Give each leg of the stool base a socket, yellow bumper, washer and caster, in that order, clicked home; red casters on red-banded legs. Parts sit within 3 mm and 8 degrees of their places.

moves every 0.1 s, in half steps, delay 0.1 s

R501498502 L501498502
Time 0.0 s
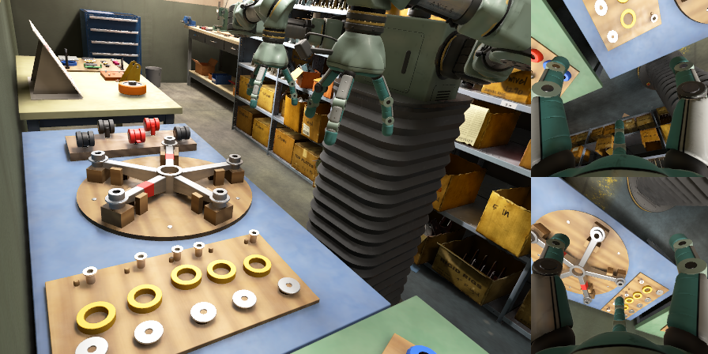C525 R507558507500600500559500419142t500418647i571541647m429541647e484513572 L539542402500600500441500581142t500582647i571459647m429459647e608497406

R501502502 L501502502
R501516502e501520498 L501516502e493520502
R501534502e501536498 L503534503e493536502
R501554502e501556498 L503554503e493556502
R502568501e501568498 L501566502e493566502
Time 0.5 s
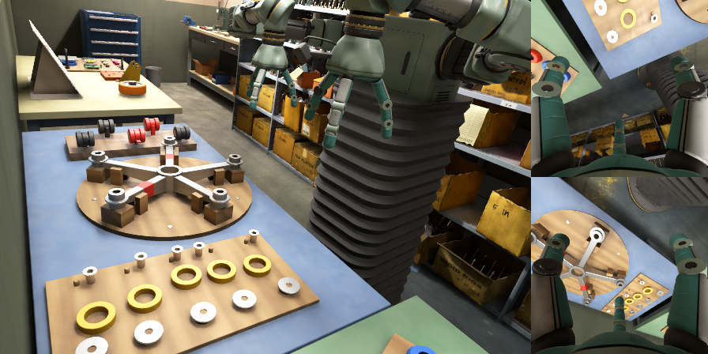C525 R507561507500600500559500419142t500418647i571541647m429541647e484515572 L539544402500600500441500581142t500582647i571459647m429459647e608499406

R502566501e501566498 L501564502e493568502
R502562501e501564498 L501562502e493566502
R503556503e501562498 L501556502e493562502
R503550503e501558498 L503552503e493556502
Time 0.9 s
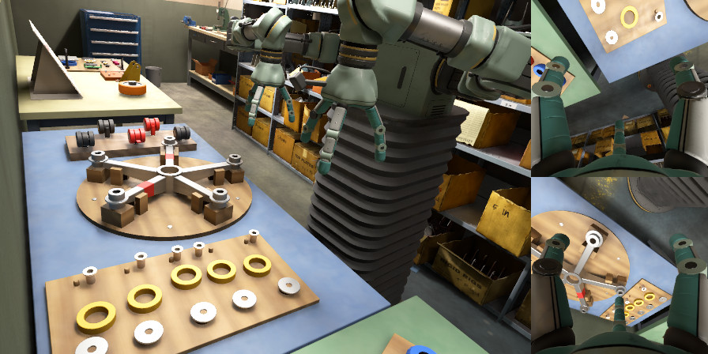C525 R507572507500600500559500419142t500418647i571541647m429541647e484525572 L539555402500600500441500581142t500582647i571459647m429459647e608510406

R501542502e501550498 L501542502e493550504
R501528502e501534498 L501526502e493536504
hold
hold
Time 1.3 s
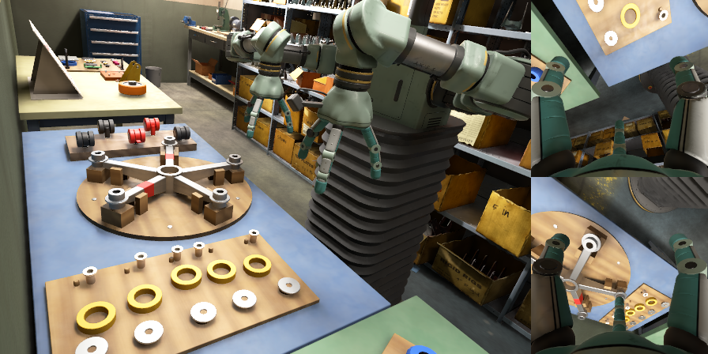C525 R507580507500600500559500419142t500418647i571541647m429541647e484534572 L539563402500600500441500581142t500582647i571459647m429459647e608519406

hold
hold
hold
hold
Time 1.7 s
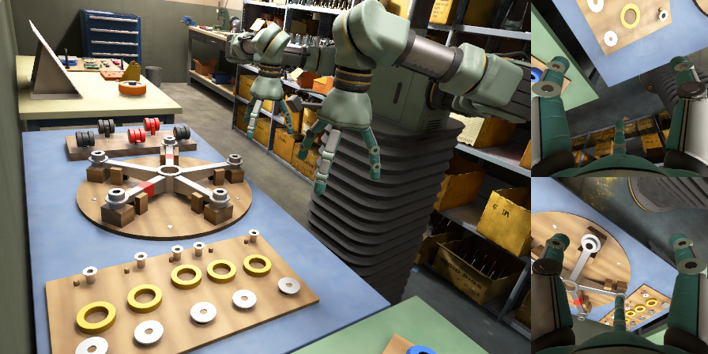C525 R508580507500600500559500419142t500418647i571541647m429541647e484534572 L539563402500600500441500581142t500582647i571459647m429459647e608519406

B500501498
B500503492
B500507483
B500510475
B500513467
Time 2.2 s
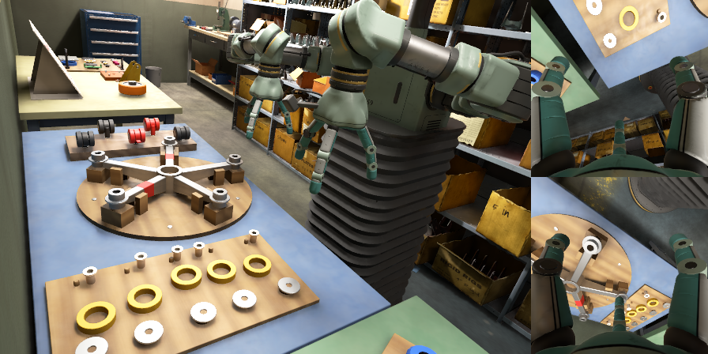C525 R507580508500600500557500418142t500418647i571541647m429541647e485534573 L536563403500600500443500582142t500582647i571459647m429459647e606519406

B499516460
B499520452
L504498501 B500522445
B501525438
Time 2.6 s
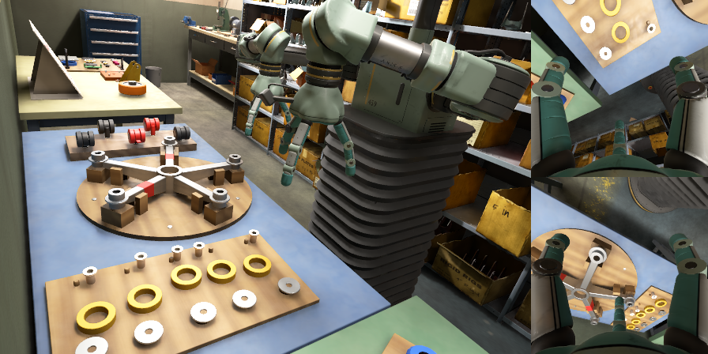C525 R508580515500600500548500412142t500418647i571541647m429541647e494535582 L526564408500600500452500588142t500582647i571459647m429459647e595519402

B501527433
R500498500 B500529428
B500530423
B501532419
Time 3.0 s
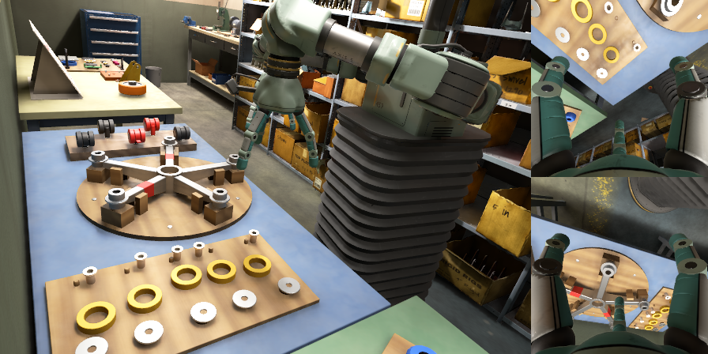C525 R511580525500600500534500406142t500418647i571541647m429541647e509535595 L511564416500600500466500594142t500582647i571459647m429459647e576519400

B501534416
B501535414
B501535411
R502498499 B501536410
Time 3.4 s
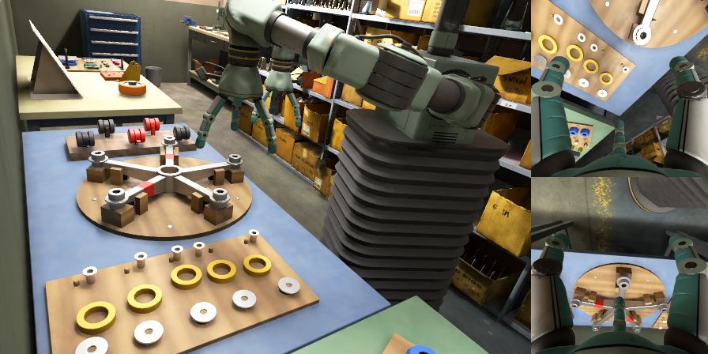C525 R518580540500600500508500400142t500418647i571541647m429541647e532534607 L490564434500600500492500600142t500582647i571459647m429459647e551519402

B501536410
B501536411
B501535412
B501534414
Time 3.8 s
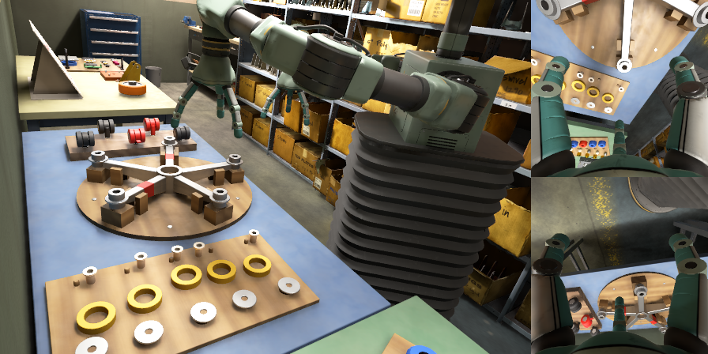C525 R529580552500600500483500401142t500418647i571541647m429541647e559534613 L475564457500600500517500599142t500582647i571459647m429459647e526519410

B501533417
B501532421
B501530425
B501528430
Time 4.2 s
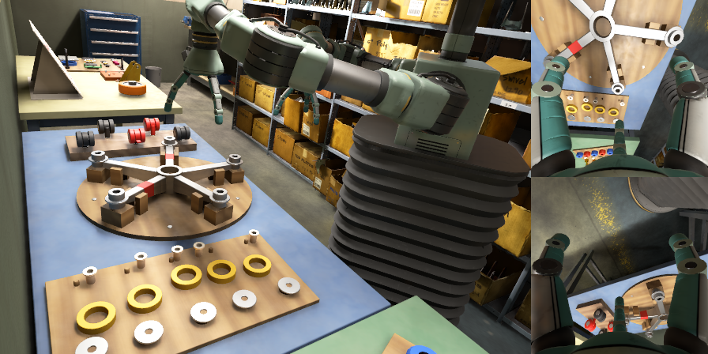C525 R541580560500600500460500408142t500418647i571541647m429541647e585534613 L466564480500600500540500592142t500582647i571459647m429459647e505519423

B500526435
B500524442
B500521448
B500518455
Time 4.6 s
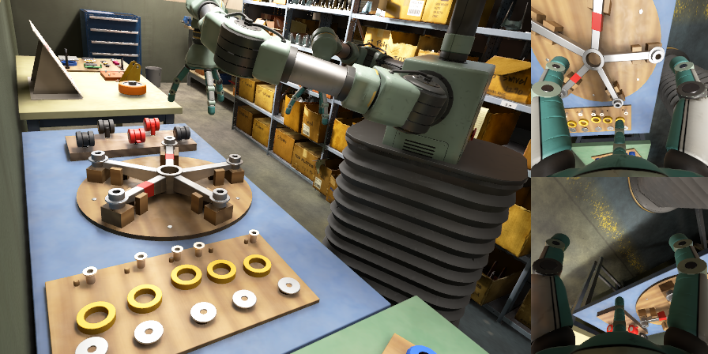C525 R552580565500600500444500417142t500418647i571541647m429541647e605534609 L464564500500600500556500583142t500582647i571459647m429459647e491519437

B500515462
B500512471
B500508479
B499505487
